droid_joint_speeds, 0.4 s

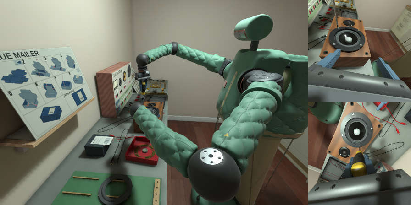R joints 108 36 -104 109 -78 83 113, 724 -80 1103, 0 -1 -100, 69 72 -1, 29. L joints 74 58 -87 116 -51 48 -67, 640 103 985, -18 -83 -53, -98 22 0, 110. Torso joints 690. Base. Camera 495 952 1443, 13 -91 -40, -99 -14 1

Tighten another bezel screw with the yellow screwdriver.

[0.09, -0.01, -0.09, 0.00, 0.07, -0.06, 1.23, 0.83, 0.00, 0.00, 0.00, 0.00, 0.00, 0.00, 0.00, 0.00, -0.001, 0.000, 0.000, 0.000]
